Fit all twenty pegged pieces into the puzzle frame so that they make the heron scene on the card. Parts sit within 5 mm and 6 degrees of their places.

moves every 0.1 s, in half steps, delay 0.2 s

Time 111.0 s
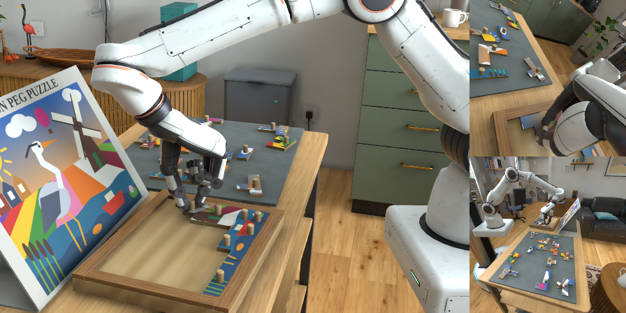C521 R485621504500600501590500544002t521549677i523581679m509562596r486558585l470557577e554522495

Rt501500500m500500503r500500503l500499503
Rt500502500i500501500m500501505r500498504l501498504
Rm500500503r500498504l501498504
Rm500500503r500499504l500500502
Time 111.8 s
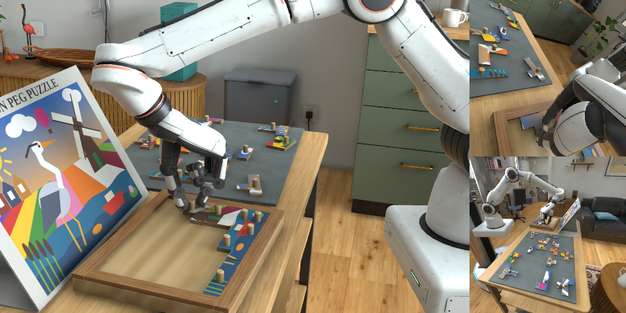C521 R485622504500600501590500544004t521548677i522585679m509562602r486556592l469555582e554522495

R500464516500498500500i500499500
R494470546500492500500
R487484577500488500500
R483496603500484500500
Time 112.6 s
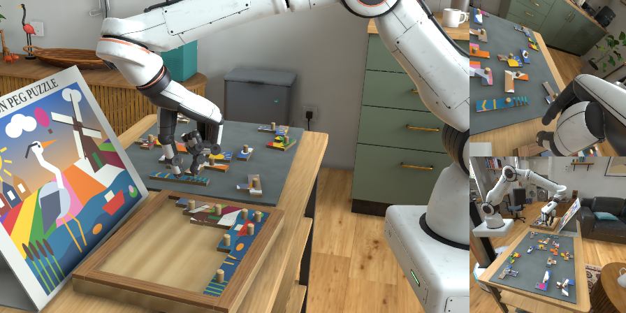C521 R480615529500600499583500556004t521548677i523584679m509562605r486557594l470555584e555521503

R478508622503480503500
R478506622502480502500
R480502627503480503500
R478502626503480503500
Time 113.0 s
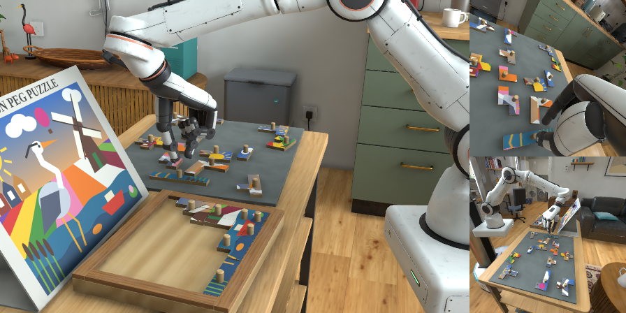C521 R476617552501600499575500567004t521548677i523584679m509562605r486557594l470555584e553524511

R479500620503480503500
R481500611503482503500
R483500593503484503500
R487502565503488503500
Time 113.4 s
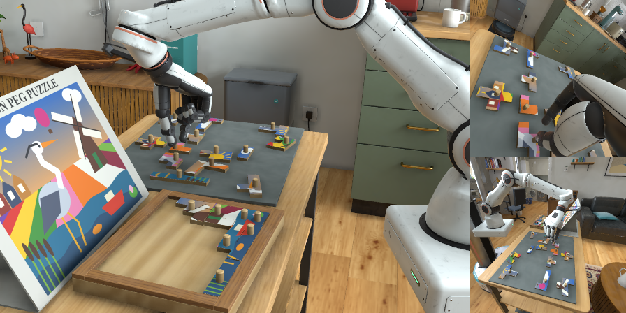C521 R471618579501600499564500577004t521548677i523584679m509562605r486557594l470555584e550529521

R493506539
R498508520503496503500
R499506506502498502500
R500502498
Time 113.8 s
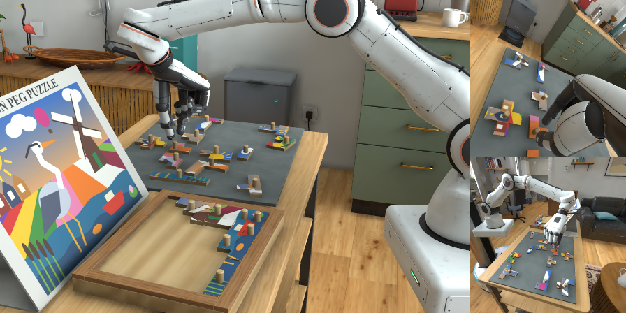C521 R469619594501600499557500582004t521548677i523584679m509562605r486557594l470555584e548534528

hold
hold
hold
hold
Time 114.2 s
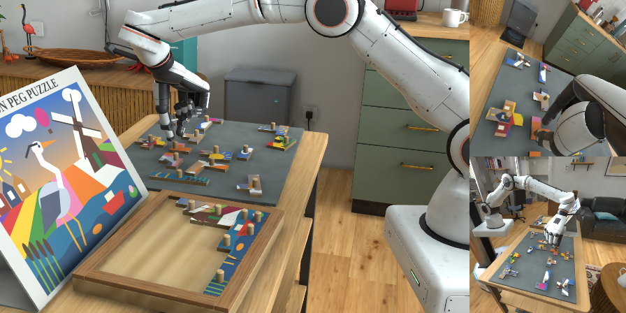C521 R468620595500600500557500582004t521548677i523584679m509562605r486557594l470555584e548534528

hold
R500498498
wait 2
R503502497
R501508496
R501516496
R502524498
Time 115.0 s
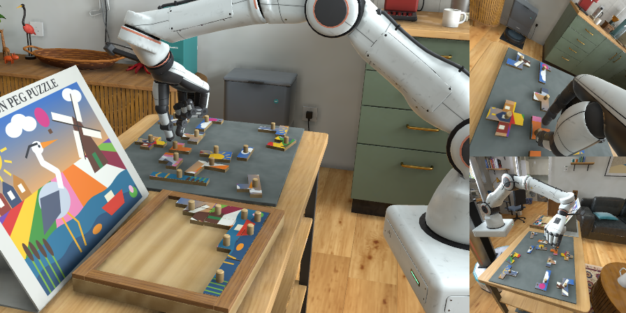C521 R468621595500600500557500582004t521548677i523584679m509562605r486557594l470555584e548534528

R502520500
R502512500
hold
hold
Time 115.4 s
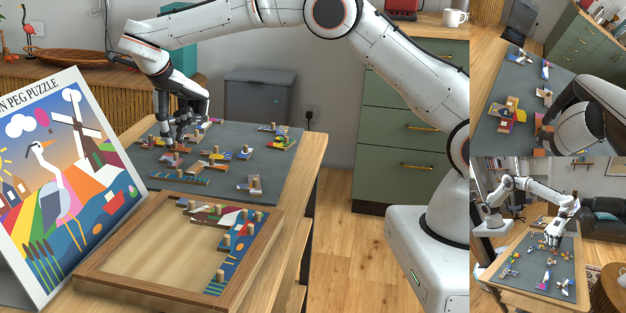C521 R468625595500600500556500583004t521548677i523584679m509562605r486557594l470555584e548535528

hold
Rt500504500i500496500
Rt500506500i500494500
Rt500506500i501493500
Rt500503499i500497499
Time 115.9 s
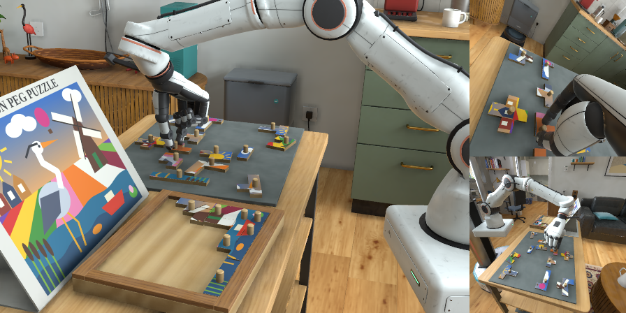C521 R468626595500600500557500582003t521549677i523584679m509562605r486557594l470555584e547535528

Rt500505498i501494498m500500498r500500498l500500498
Rm500500495r500500496l501500496
Rt500508498i501492498r500500496
Rt501507498m500500495r500500496l501501496
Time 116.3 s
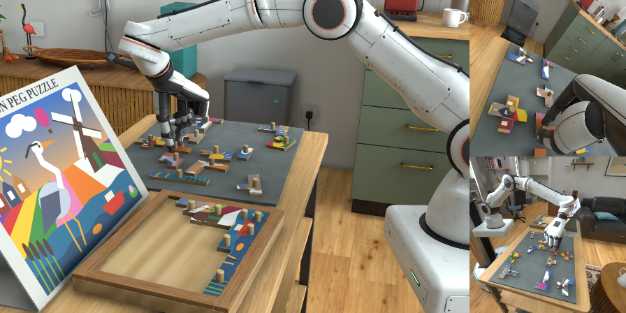C521 R468626595500600500557500582000t521551677i522581679m509562605r486557593l470555584e547535528

Ri501493498m500500496r500501496
R500490498
R500482498m500500497r500501497l500501498
R502468498
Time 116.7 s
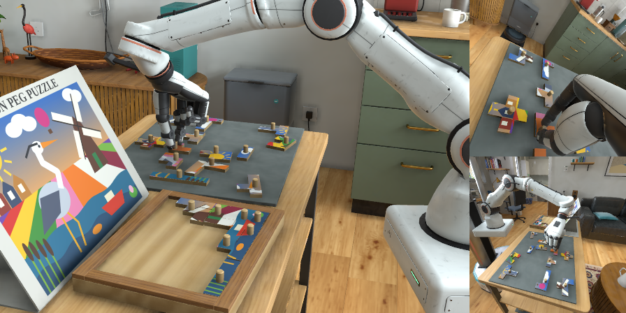C521 R468626595500600500557500582000t521551677i523580679m509562598r486557588l470556579e547535528

R502462498
R502468500
R502484500
R502494500
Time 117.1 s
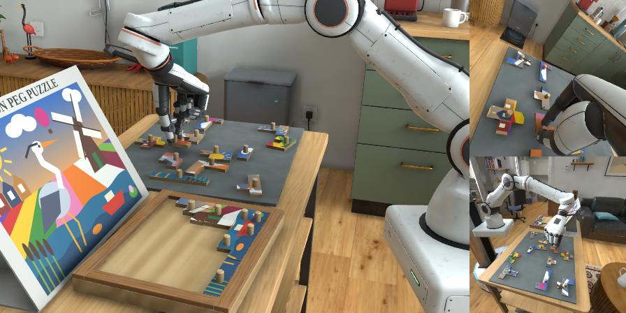C521 R468620594500600500556500583000t521551677i523580679m509563596r486558585l469557577e548534528

hold
hold
R501490494500492500500
R499484487500482500500
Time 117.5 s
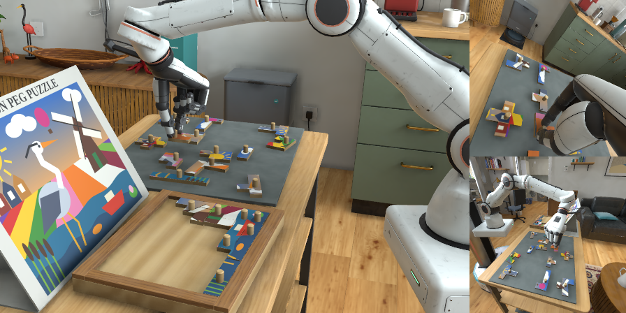C521 R468618595500600500557500582000t521551677i523580679m509563595r486558585l469557577e549534528

R499484479502472500500
R498490473502462500500
R500494463500452500500
R501496457500446500500
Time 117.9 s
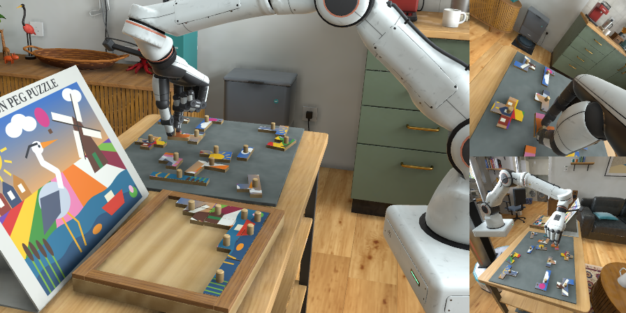C521 R467616591500600500542500591000t521551677i523580679m509563595r486558585l469557577e552529525

R501496451500442502500
R504496448500440502500
R506496446502440502500
R507498442500442502500
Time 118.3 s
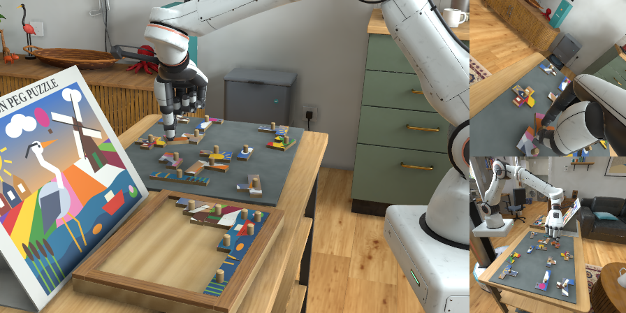C521 R467616582501600500502500600000t521551677i523580679m509563595r486558585l469557577e562518519

R510498439500442502500
R512498437500442502500
R515496434498442502500
R515492432498442502500
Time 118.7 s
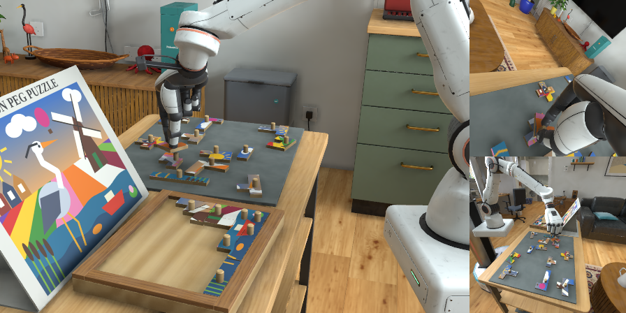C521 R469616569501600501458500591000t521551677i523580679m509563595r486558585l469557577e575509514

R518490428498440502500
R521488427498442502500
R520486431498448502500
R519486435498452502500
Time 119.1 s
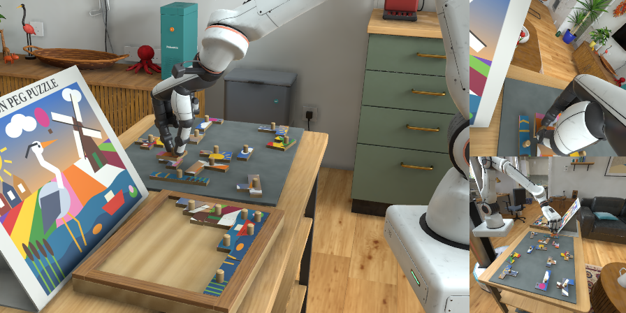C521 R472615554500600501424500565000t521551677i523580679m509563595r486558585l469557577e587503510

R518488438496456499500
R518488438496458499500
R518490437496458501500
R522492431496456501500
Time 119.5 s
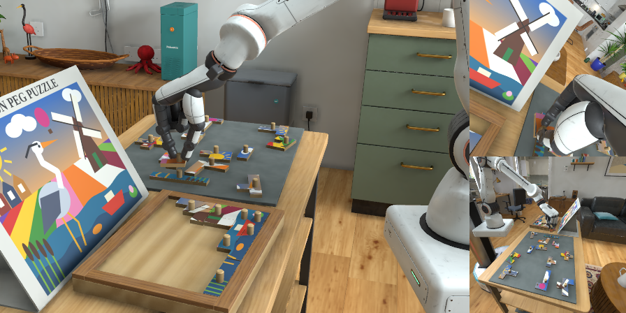C521 R476613540500600501406500535000t521551677i523580679m509563595r486558585l469557577e596501507

R523494427496454499500
R524494419496450499500
R529496410496446499500
R533498401496442499500
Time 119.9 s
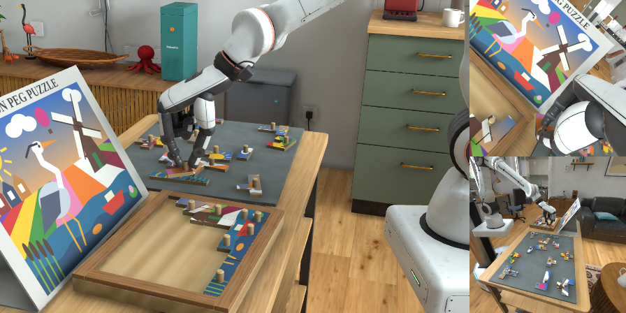C521 R480611526500600502400500502000t521551677i523580679m509563595r486558585l469557577e602500505

R536498395496442499500
R539498392496442499500
R542498388494440499500
R537502398494446499500
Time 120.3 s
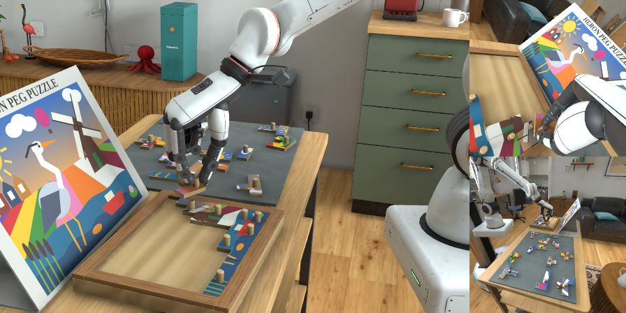C521 R486611507500600502406501466000t521551677i523580679m509563595r486558585l469557577e606499504

R532504411494454499500
R526510430495466497500
R519516451497476497500
R512522474496486499500
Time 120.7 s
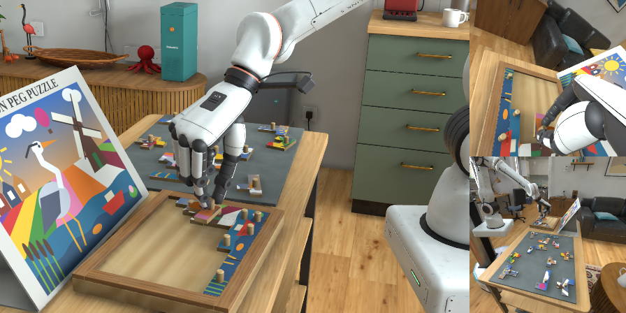C521 R494612485499600502427500432000t521551677i523580679m509563595r486558585l469557577e606499503

R505524489496494499500
R500520498
R502512500
R502504500
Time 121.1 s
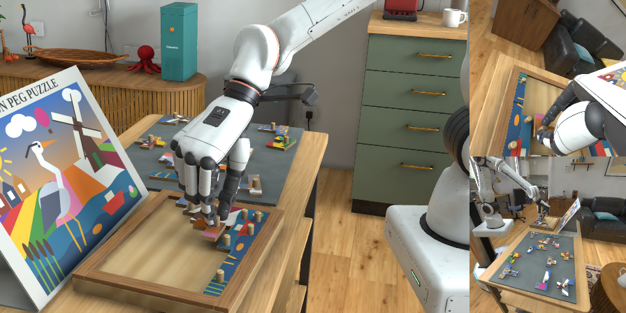C521 R497617478500600501436501423000t521551677i523580679m509563595r486558585l469557577e603499503

hold
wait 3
R502498502
hold
R500500502
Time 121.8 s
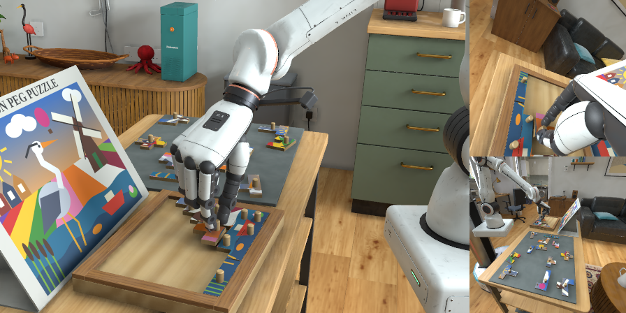C521 R497618478500600500436500424000t521551677i523580679m509563595r486558585l469557577e602499503

hold
hold
R502498500
hold
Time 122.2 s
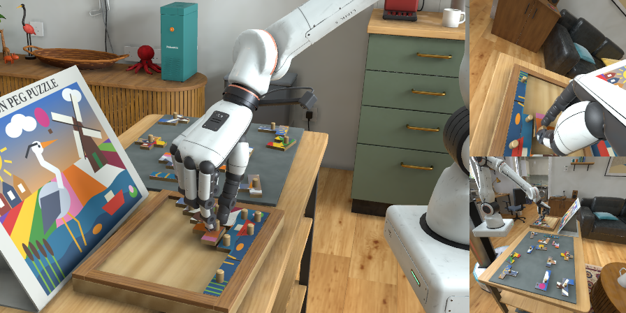C521 R497618479500600500436500424000t521551677i523580679m509563595r486558585l469557577e602499503

R500500502500496500500
R500502502
R500506502
R502508500
R502508500
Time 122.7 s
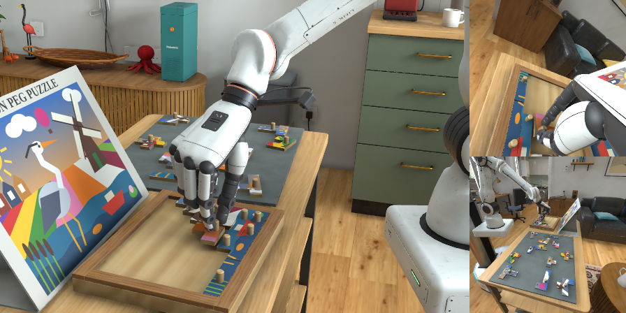C521 R496618479500600500437500422000t521551677i523580679m509563595r486558585l469557577e601500503

R502506500
R504504501
R504502501
R502502500
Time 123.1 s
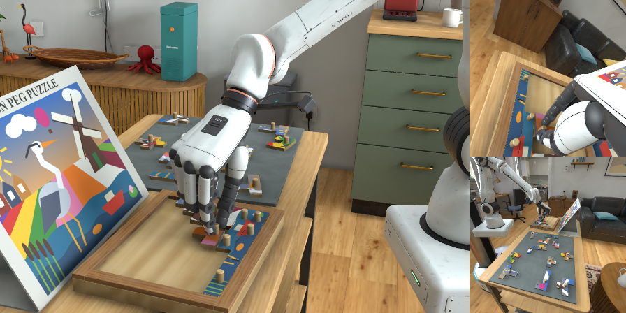C521 R497620479500600500437500422000t521551677i523580679m509563595r486558585l469557577e600500503

R502504500
R502502500
hold
hold
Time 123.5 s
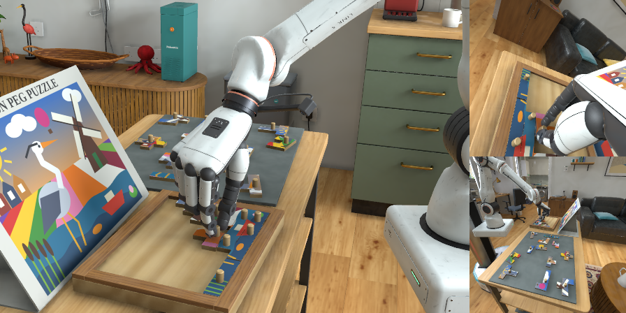C521 R497621479500600500437500422000t521551677i523580679m509563595r486558585l469557577e600500503

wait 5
Rt500503499i500496499
Rt500501500i500499500
Rt500499500i500501500
Rt500498500i500502500
Rt500498500i500502500
Rt500497500i499503500
Ri499504500
Rt500499500m500500503r500500503l500499502
Rt500501499i500502499
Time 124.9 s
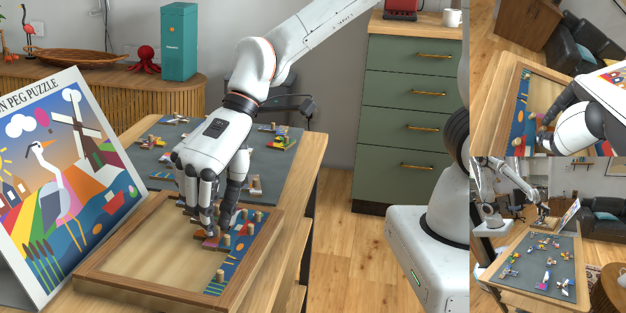C521 R497621479500600500437500422004t521548677i522583679m509562595r486558585l469557577e600500503

Ri500500499m500500503l500499502
Rt500501500m500500503r500500503l500500502
Rm500500503l501500502
Rm499500503r500500503l501500502
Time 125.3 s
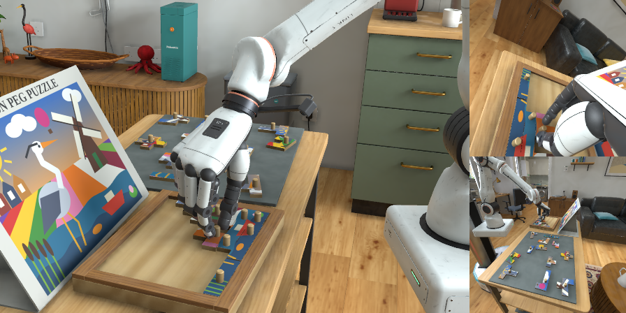C521 R497621479500600500437500422004t521548676i522584678m509563599r486558588l469556579e600500503

Rm499500503r500500503l501500502
R502494500m500500503r500500503l500500502
R502486500m500500503l500500502
R499476506
R497468514500504500500l501499501
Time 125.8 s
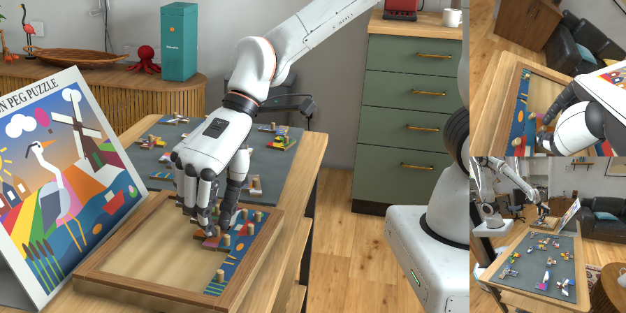C521 R497621479500600500437500422004t521548677i522585678m509562603r486558592l470556582e600500503

R490470535500516500500l501499501
R481482565500530500500
R473494592500540500500
R469498608500546500500
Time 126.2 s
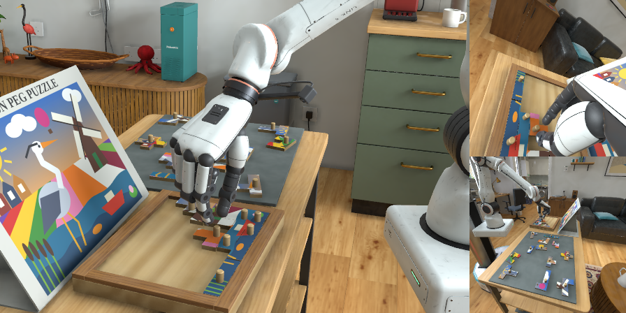C521 R496615482500600500433500426004t521548677i522585678m509562605r486558593l470555584e603499503

R466500615500550500500
R466500613502550500500
R466500615504552501500
R466498615504552501500
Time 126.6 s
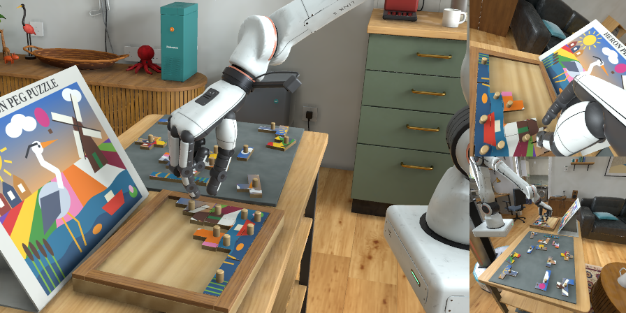C521 R490615501500600499415499447004t521548677i522585678m509562605r486558593l470555584e603499505

R465502617504550501500
R466508613504550501500
R468512606504546501500
R471512590504540501500
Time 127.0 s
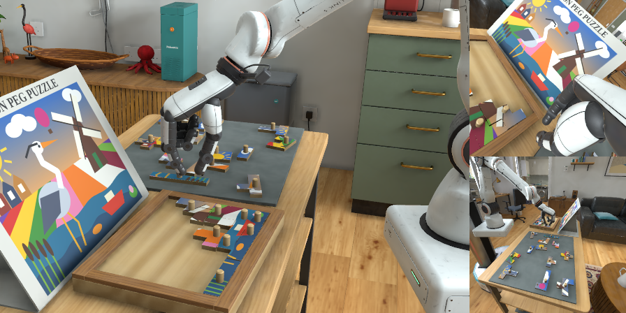C521 R482615526500600498401500483004t521548677i522585678m509562605r486558593l470555584e598500508

R479512565504530501500
R489514539506518501500
R495514521506510501500
R498512508
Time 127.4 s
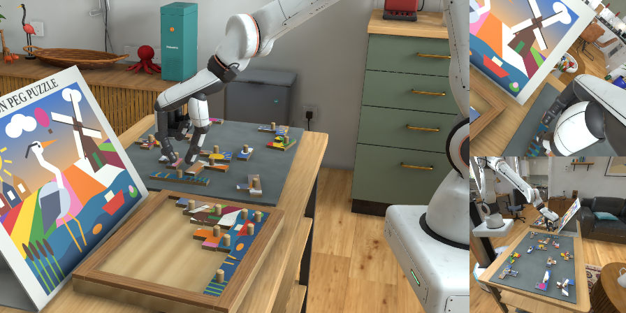C521 R475618548500600498402501517004t521548677i522585678m509562605r486558593l470555584e591502512

hold
R502502498
hold
hold
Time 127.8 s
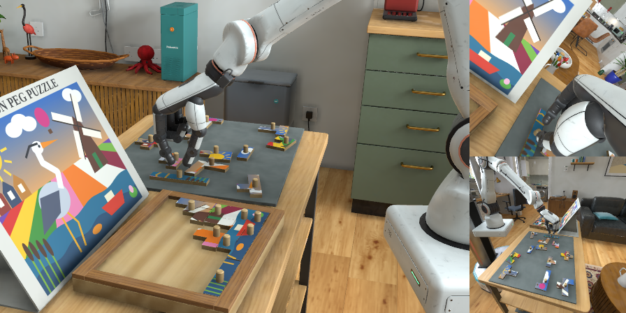C521 R474620551500600500402500522004t521548677i522585678m509562605r486558593l470555584e590503513

hold
R502504500
R502510498
R502518498
R500524500
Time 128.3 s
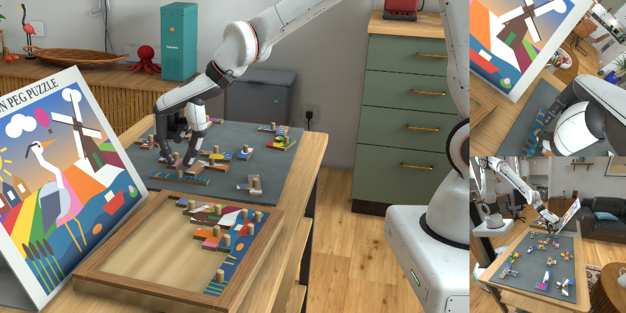C521 R475620551500600500402500521004t521548677i522585678m509562605r486558593l470555584e590503513

R500522500
R502512500
hold
hold
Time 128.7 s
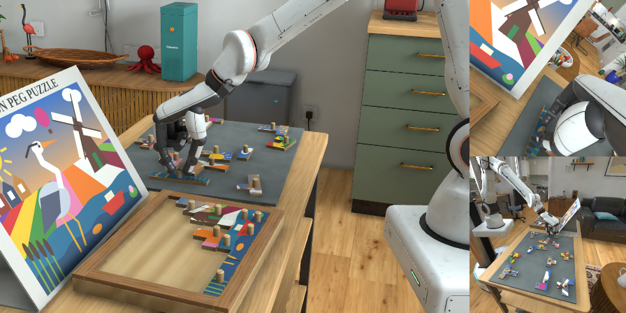C521 R475625551500600500402500521004t521548677i522585678m509562605r486558593l470555584e587504514

hold
Rt500506500i500496500
hold
Rt500506500i500495500
Rt500502499i500498499
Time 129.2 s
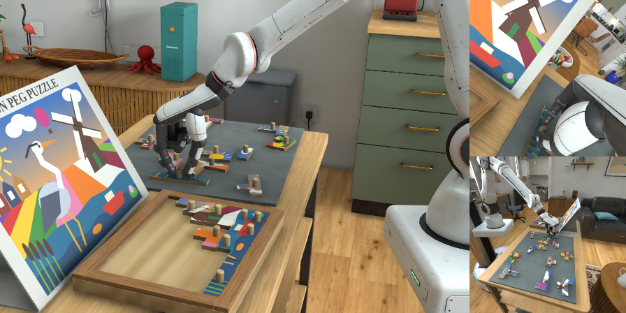C521 R475626551500600501402500521003t521549677i522584678m509562605r486558593l470555584e587504514

Rt501505498i501495498m500499497r500500498l500501498
Rm500500495r500500496l501500496
Rt501507498i501495499r500500496l501500496
Rm500500495r500500496l501501496
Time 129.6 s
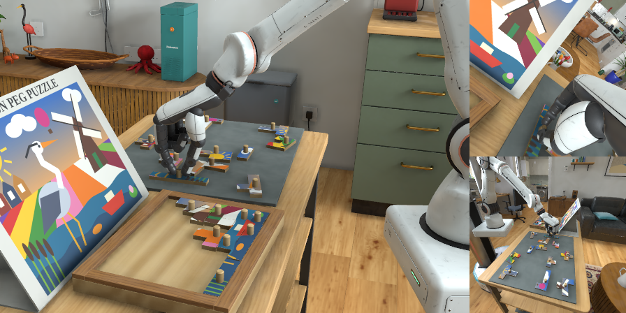C521 R475626551500600500402500522000t521552677i523582678m509562604r486558592l470556583e587504514

R500494500t500506499m500500496r500501496l500501497
R500488500
R502476498
R502466498m500500498r499501498l500501499
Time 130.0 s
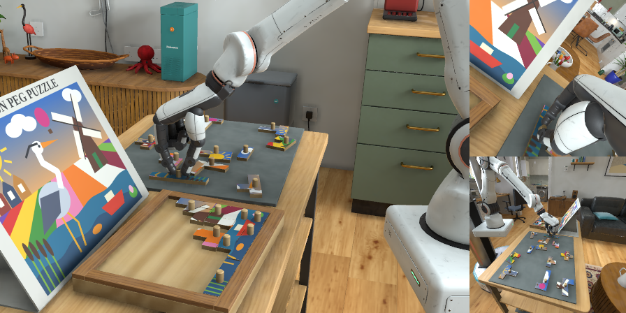C521 R475626551500600500402500522000t521552677i523582678m509562598r486558588l470557579e587504514

R502464500
R502476500
R502488500
hold
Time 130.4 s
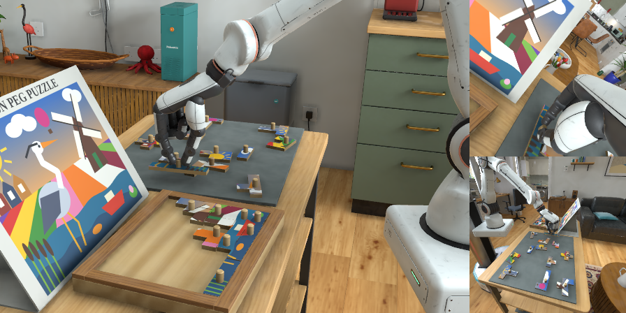C521 R475619551500600501402499521000t521553677i523582678m509563596r486559585l469558577e590503513

R500498500
hold
hold
R504486493500504500500
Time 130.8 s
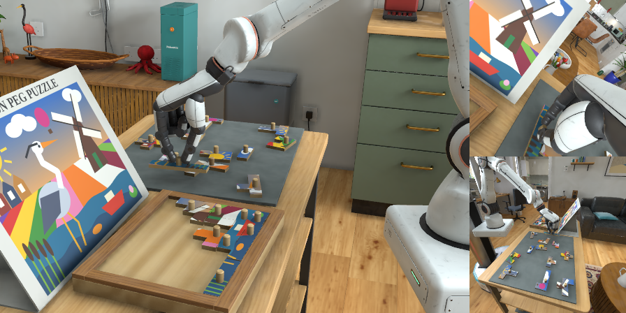C521 R475619550500600500402500522000t521553677i523582678m509563596r486559585l469558577e591502512

R505474485500508500500
R508470473500514500500
R510478463500518500500
R510482455500520500500
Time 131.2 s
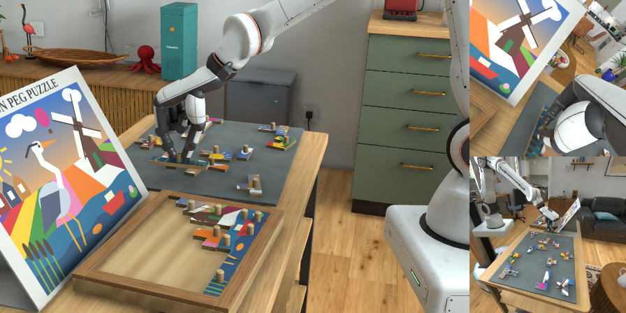C521 R475616549500600500403500524000t521553677i523582678m509563596r486559585l469558577e593502511

R511486453500522498500
R511490449500524498500
R512494445500526500500
R514498440498530500500
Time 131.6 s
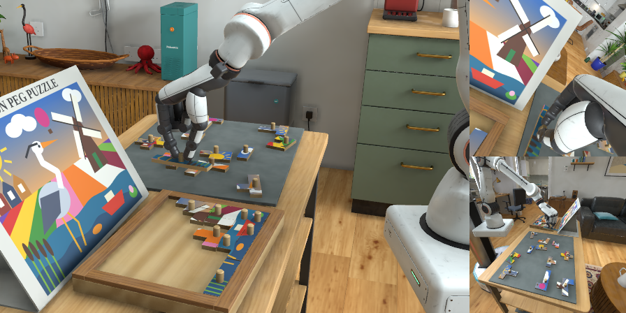C521 R477612539500600500409500541000t521553677i523582678m509563596r486559585l469558577e598500507

R515500432498534498500
R515500423500536498500
R519498408500544498500
R523500390498554498500
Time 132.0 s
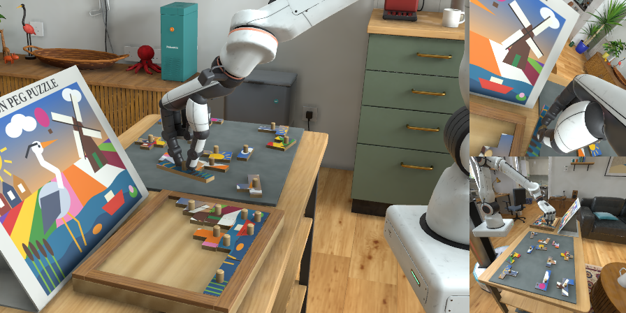C521 R480611525500600500421500561000t521553677i523582678m509563596r486559585l469558577e602500503

R526500377498558498500
R526502375498558498500
R527502373499560496500
R529504373497560495500
